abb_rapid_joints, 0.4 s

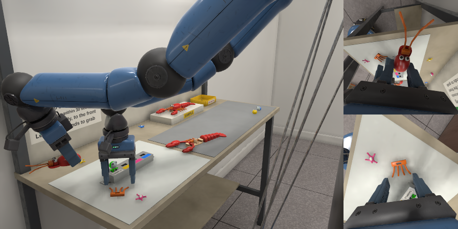R joints -40 40 37 0 -77 107, 508 147 28, 0 0 -100, 92 40 0, 63. L joints 9 38 52 24 -101 -131, 613 212 110, -13 -43 -89, 84 -52 13, 37. Torso joints 752. Base. Camera 125 763 428, 33 -90 -29, -94 -34 -1
T_ROB_R: MoveAbsJ [-40.3,39.9,37.0,-0.1,-77.1,106.8], vmax, fine, tool0;
T_ROB_R: g_MoveTo 62.8;
T_ROB_L: MoveAbsJ [9.4,37.6,52.0,24.4,-100.8,-130.7], vmax, fine, tool0;
T_ROB_L: g_MoveTo 36.6;
Set_torso [752.0];
Set_base [0.0,0.0,0.0];

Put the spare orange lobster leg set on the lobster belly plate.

T_ROB_R: MoveAbsJ [-40.3,44.0,26.0,-0.1,-70.2,106.8], vmax, fine, tool0;
T_ROB_R: g_MoveTo 59.8;
T_ROB_L: g_MoveTo 26.7;
Set_base [0.0,-0.1,0.0];
